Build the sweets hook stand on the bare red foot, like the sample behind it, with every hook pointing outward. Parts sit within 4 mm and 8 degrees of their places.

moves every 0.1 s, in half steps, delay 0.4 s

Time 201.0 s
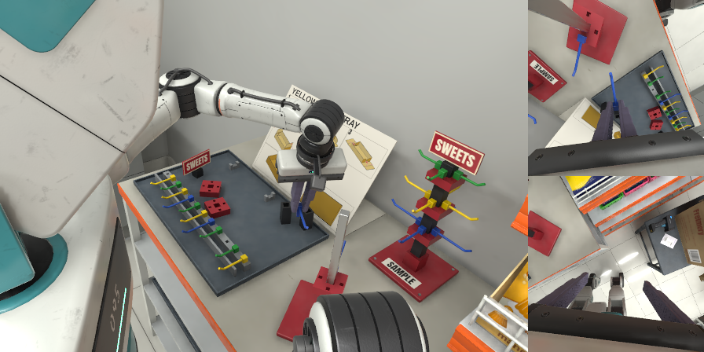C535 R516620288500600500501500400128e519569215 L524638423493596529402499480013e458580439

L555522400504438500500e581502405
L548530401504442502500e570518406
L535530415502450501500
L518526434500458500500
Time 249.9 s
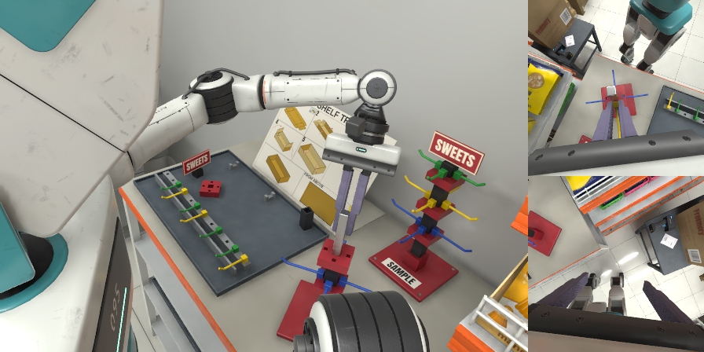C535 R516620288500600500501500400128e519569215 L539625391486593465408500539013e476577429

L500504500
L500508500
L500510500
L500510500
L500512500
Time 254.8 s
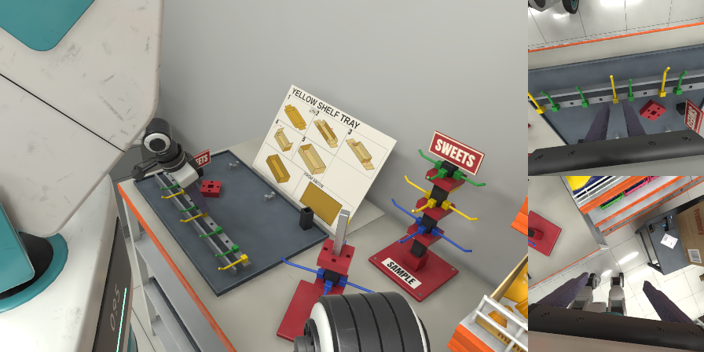C535 R516620288500600500501500400128e519569215 L461671461530593522440500580030e374584422

L501528503500500500470e508510506
L501518503e503506503
L500508500
hold
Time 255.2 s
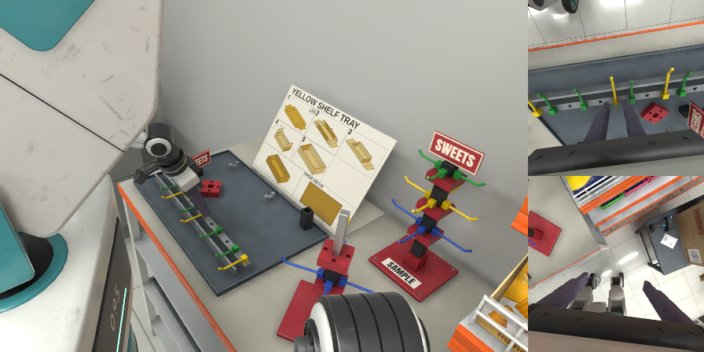C535 R516620288500600500501500400128e519569215 L462675461529593522441500580030e376584423

hold
hold
hold
hold
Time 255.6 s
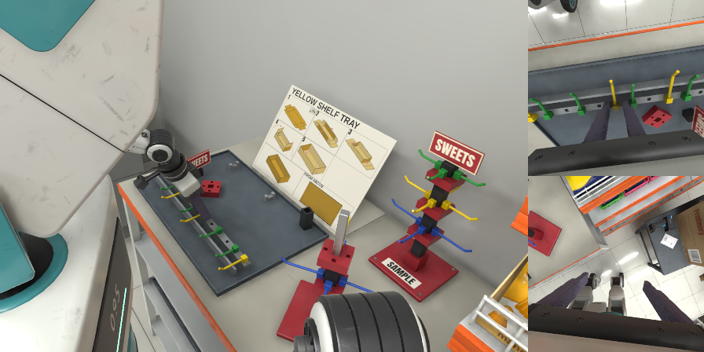C535 R516620288500600500501500400128e519569215 L462679461530593522440500580020e377585424

L500482500
L502462496
L509438484500494500500e489494491
L521424468499484502500e495500498
L537426440498468504500e520502520
L555438415497456503500e554508546
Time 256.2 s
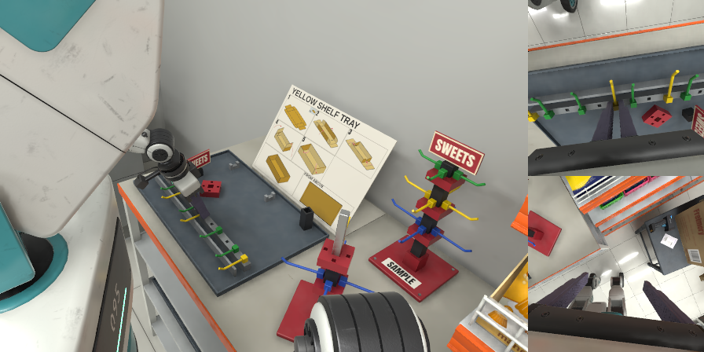C535 R516620288500600500501500400128e519569215 L462677461530593522440500580013e376585424

L561448405497452503500e585506566
L563454401494450504500e619504576
L563458397494448504500e650502577
L563456397495448502500
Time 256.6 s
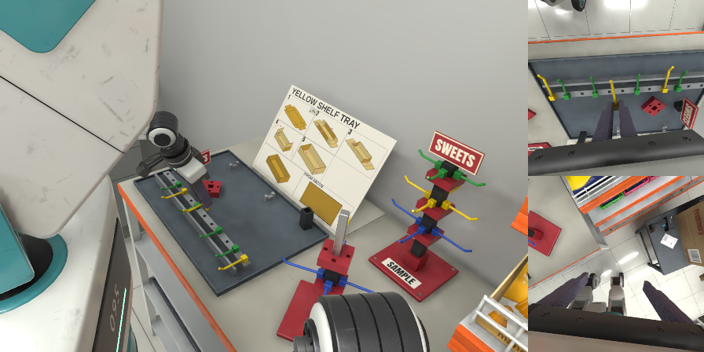C535 R516620288500600500501500400128e519569215 L466662453526594524431500572013e377584424

L563456397495448502500
L563456397493446501500
L564458395493446501500
L564458395494448499500e663472473
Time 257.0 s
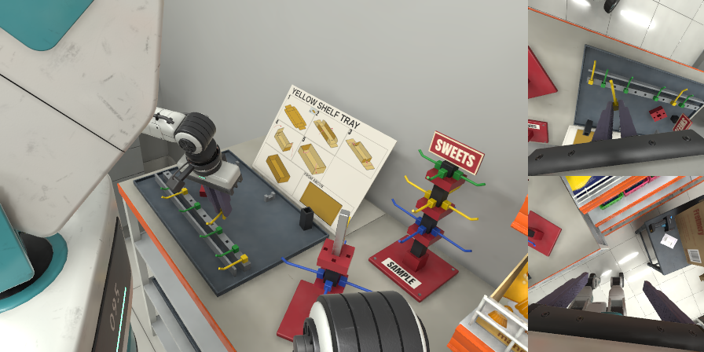C535 R516620288500600500501500400128e519569215 L480651432513595529409500542013e401585440

L564456393494450499500e646460457
L564456393493448497500e626442442
L567456396495446498500e608434434
L572456401495446498500e595432422
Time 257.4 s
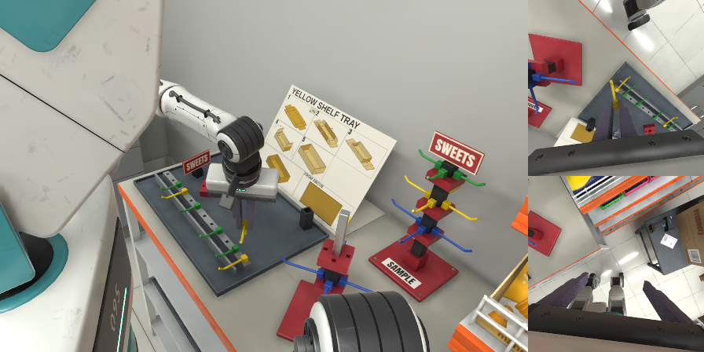C535 R516620288500600500501500400128e519569215 L494642410501596528400499504013e441581444

L581456411497444497500e582440418
L589458426499440497500e571456418
L595464459502438501500e560466419
L597470497507440505500e549472423
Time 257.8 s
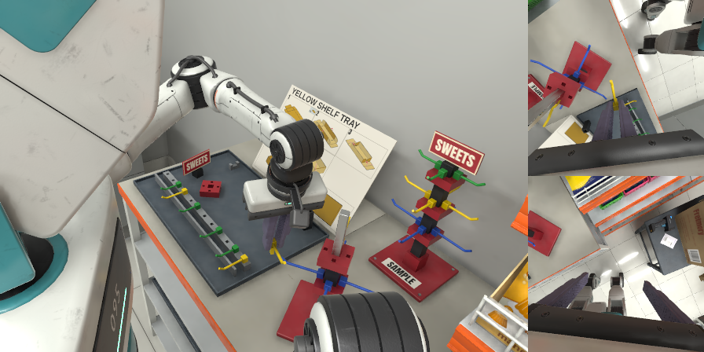C535 R516620288500600500501500400128e520569215 L508632387491597523406500465013e470570432

L593480532508448508500e542482429
L580490552508458508500e535494439
L549500552507470505500e522506464
L518510543505482504500e508512492
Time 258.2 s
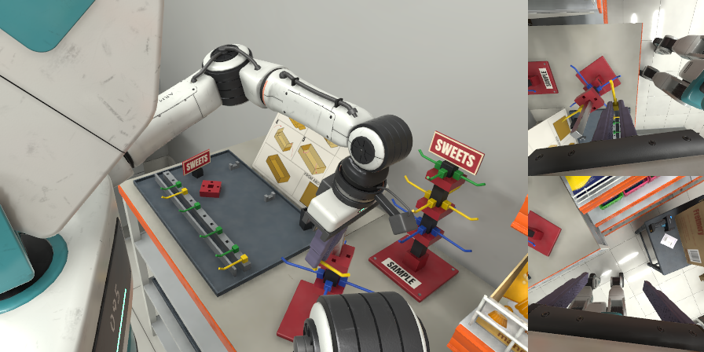C535 R516620288500600500501500400128e519569215 L527623371481597517431499428013e487559414

L498524530503492503500e497514512
L488530517e494510519
L490524507
L497512503
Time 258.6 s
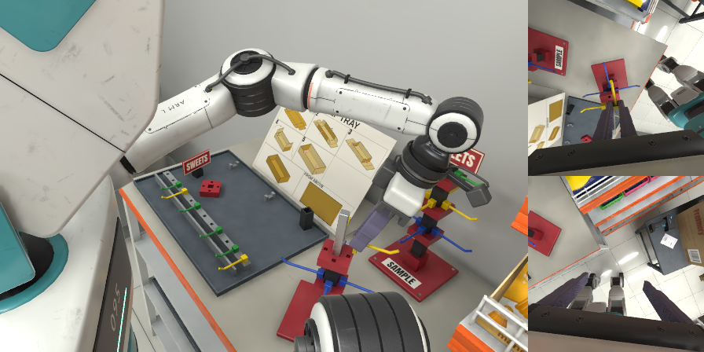C535 R516620288500600500501500400128e519569215 L543620379470595513458499409013e495557401

hold
hold
hold
hold
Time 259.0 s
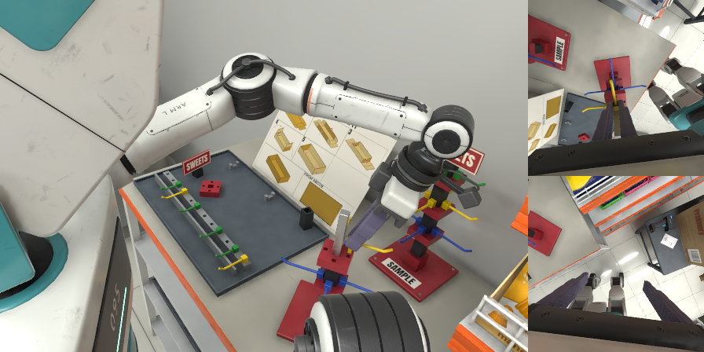C535 R516620288500600500501500400128e519569215 L542624383468594513462500408013e494559403

hold
L500502500
L500506500
L500510500
L500512500
L500512500
L500510500
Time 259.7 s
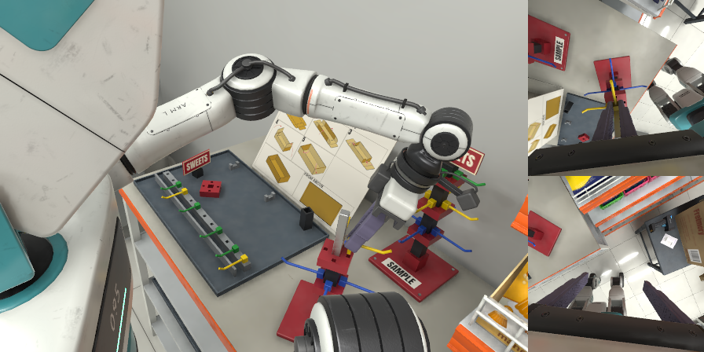C535 R516620288500600500501500400128e519569215 L542625383468594513462500408013e494560403

L500510500
L500512500
L500512500
L500510500
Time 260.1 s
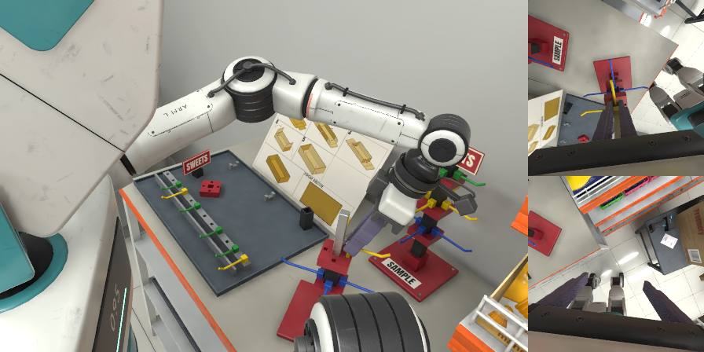C535 R516620288500600500501500400128e519569215 L542628383468594513462500408013e494561404

L500510500
L500510500500500500517
hold
hold
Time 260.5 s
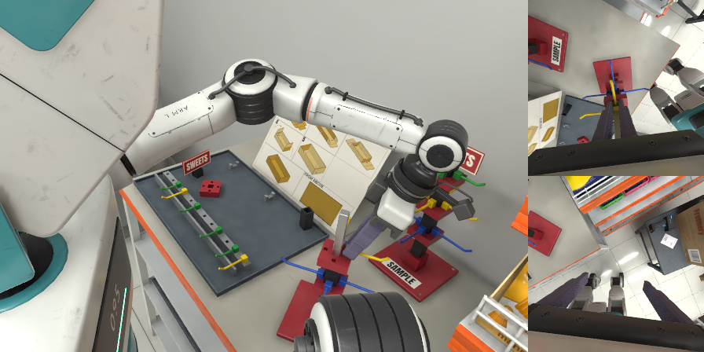C535 R516620288500600500501500400128e519569215 L542630383468594513462500408013e495562404

hold
hold
hold
hold
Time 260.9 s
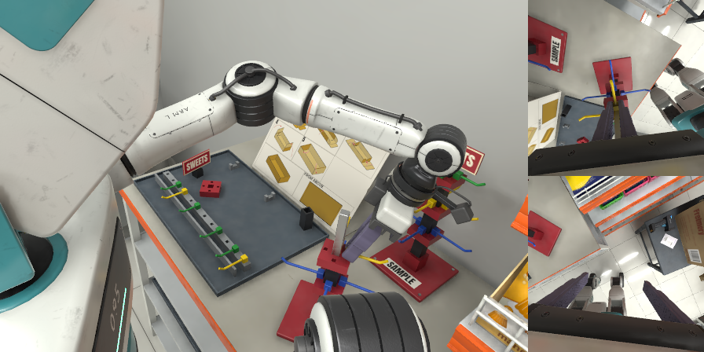C535 R516620288500600500501500400128e519569215 L542632383468594513462500408013e495563404

hold
L507480499
L514460504499496497500
L517450531497484492500
L516452564495470487500
L502472586495462481500e450480563
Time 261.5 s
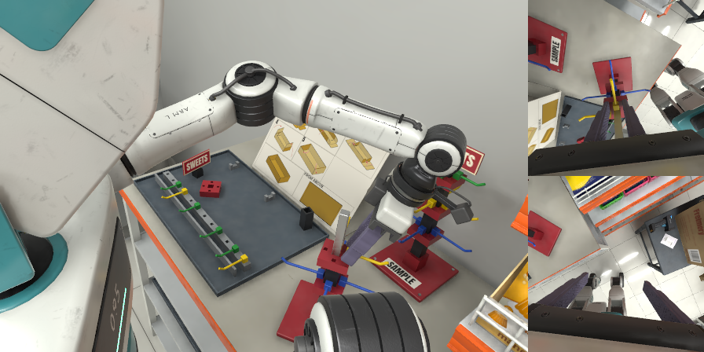C535 R516620288500600500501500400128e519569215 L542632383468594513462500408030e495563404

L480498590496456479500
L451530577499454478500
L427558562500456476500
L410576546502460477500
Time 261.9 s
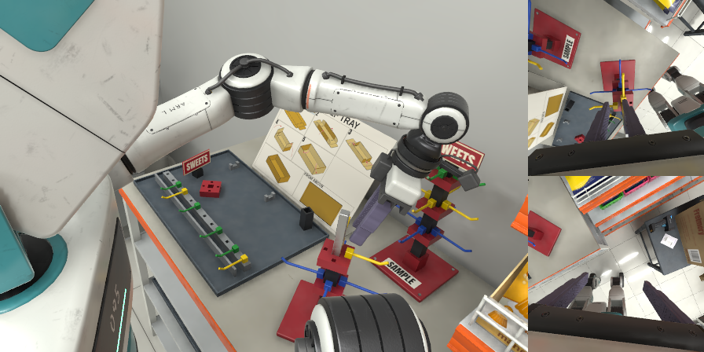C535 R516620288500600500501500400128e519569215 L545622390472596508473500404030e492560407

L404582534503462479500e373540580
L403584527504464482500e377548562
L401586526504464482500e377558547
L401586526505464483500
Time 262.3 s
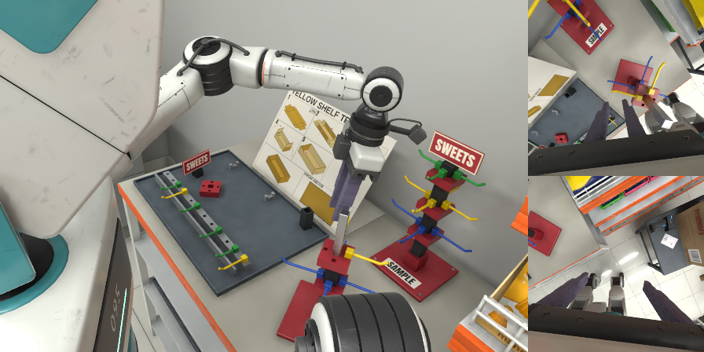C535 R516620288500600500501500400128e519569215 L536628407488599500506501400030e471561429

L402586525507466484500
L406584524506468485500
L417578525507472488500
L442564518506480492500
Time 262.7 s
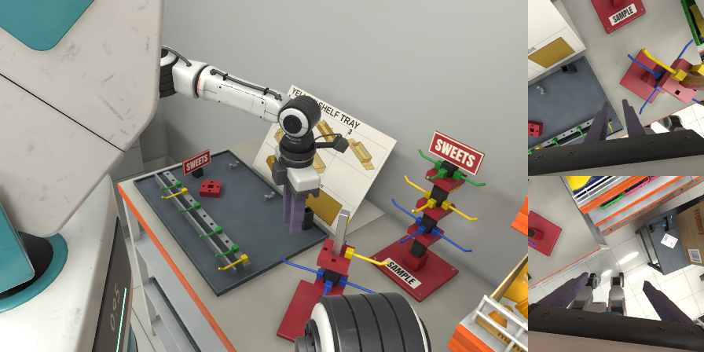C535 R516620288500600500501500400128e519569215 L515646414504600502534500406030e443572443

L470548509503490497500
L490528502
L499512502
L499504502500500500500
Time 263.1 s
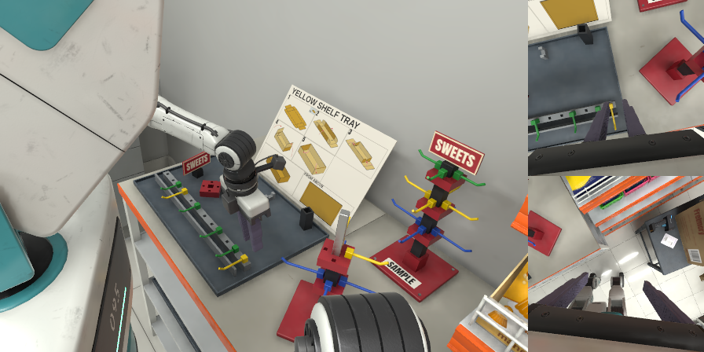C535 R516620288500600500501500400128e519569215 L495664419515598510556500417030e417586444

hold
L500500500
hold
hold
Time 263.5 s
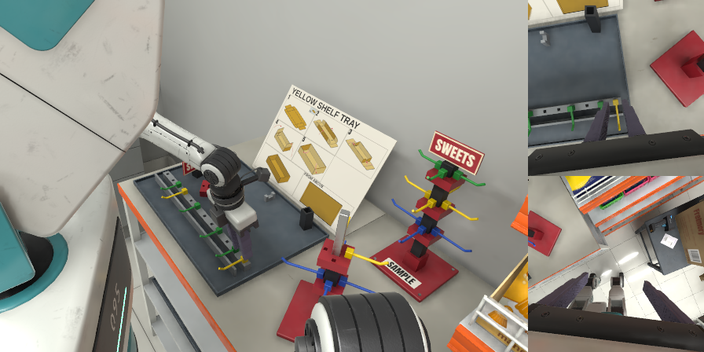C535 R516620288500600500501500400128e519569215 L491671420516598512559500419030e414588443

L502514501
L502528501
L500532500
L500530500500500500470
L500518500
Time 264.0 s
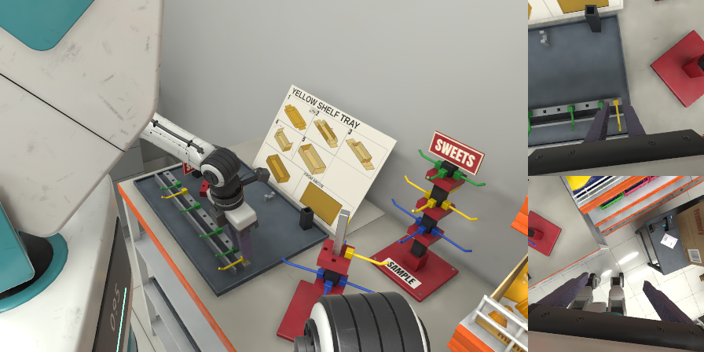C535 R516620288500600500501500400128e519569215 L491672420516598512559500419030e414588443

L500508500
L500502500
hold
hold
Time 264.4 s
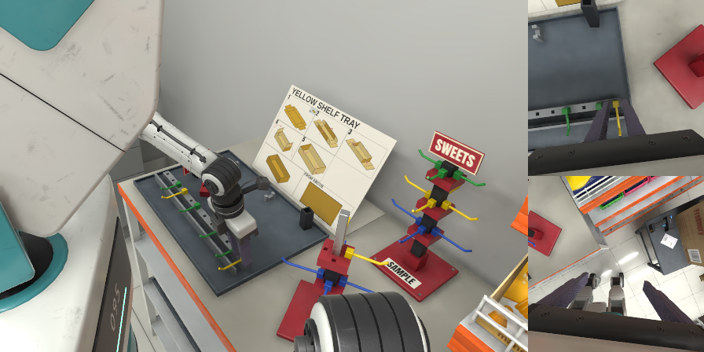C535 R516620288500600500501500400128e519569215 L491678421516598512559500419030e417587444

L500486500
L501466498
L505444489500496500500
L511428474500492500500
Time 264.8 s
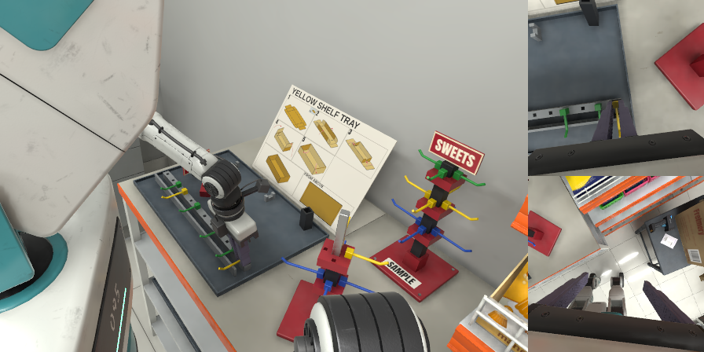C535 R516620288500600500501500400128e519569215 L491679421516598512559500420013e417587444

L521418452500486500500
L532414433499480502500
L536414422499478502500
L542414420499476502500
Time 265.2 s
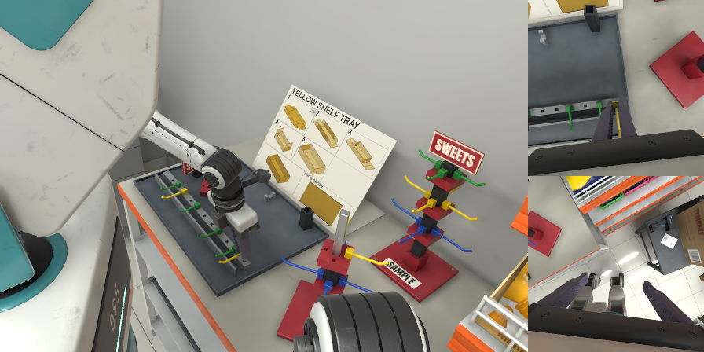C535 R516620288500600500501500400128e519569215 L492670419516598512561500421013e415587444

L549416423497476501500
L557420429497476501500
L569424437497476501500
L581428444497476501500
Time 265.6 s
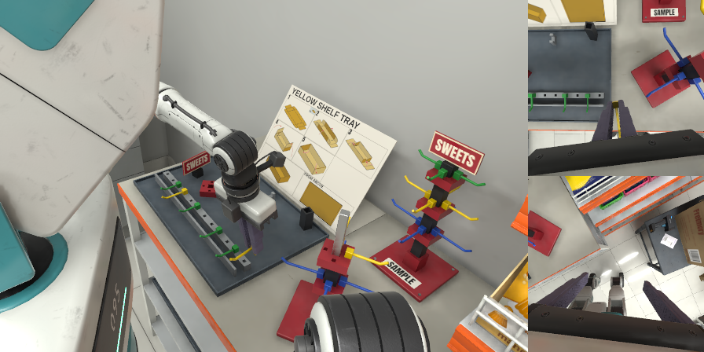C535 R516620288500600500501500400128e519569215 L499651404514598515572500431013e431580445

L589436452498476499500
L592444460498478499500e576456442
L582460468499482497500
L565478476499486497500
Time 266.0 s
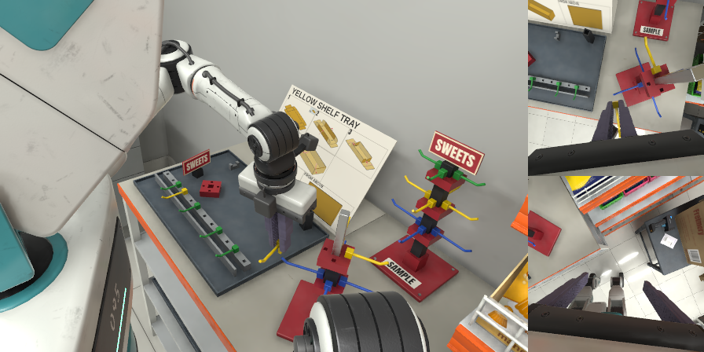C535 R516620288500600500501500400128e520569215 L513633389509598516584501445013e455566438

L540502489499492497500
L519518497501496498500
L504518500
L500508500
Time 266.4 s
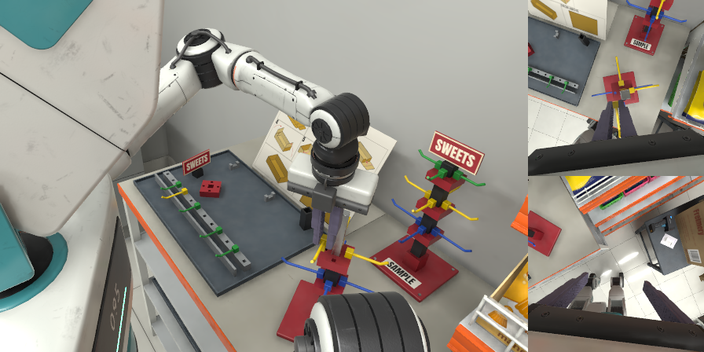C535 R516620288500600500501500400128e520569215 L531623381507599516591501459013e473557426

hold
L500502500
hold
hold
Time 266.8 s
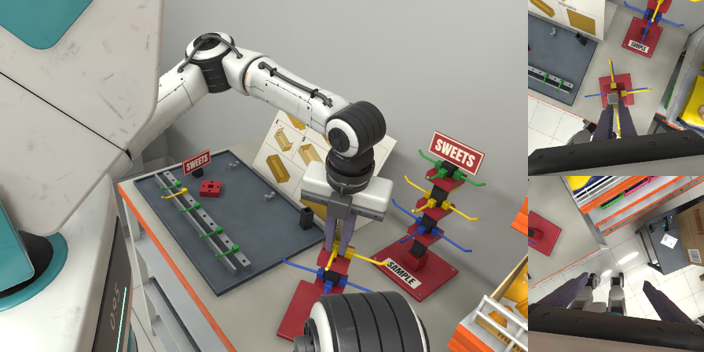C535 R516620288500600500501500400128e519569215 L535625380507598516592500462013e477557423

hold
L500502500
L500506500
L501510498
L501512498
L500512500
